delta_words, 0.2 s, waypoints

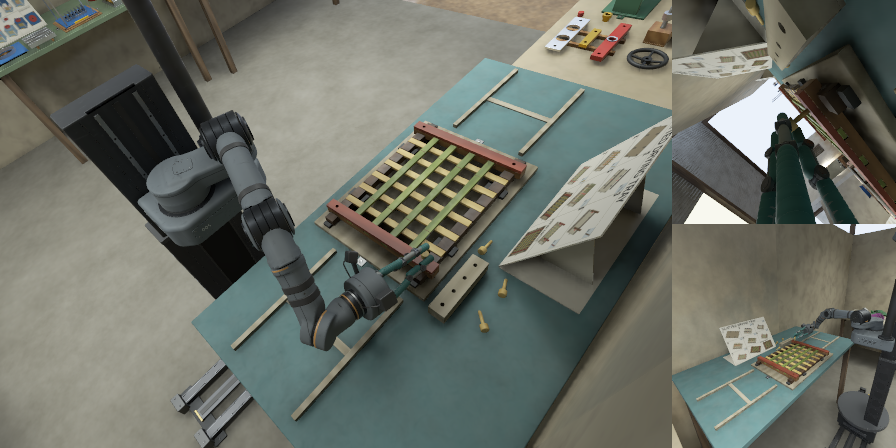R 60 782 492, 78 14 61, -8 99 -13, 21. Base. Camera 869, -15 78 61, 98 18 0

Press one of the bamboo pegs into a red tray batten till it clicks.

R down 8 tipaway 0 close 9 B500500500
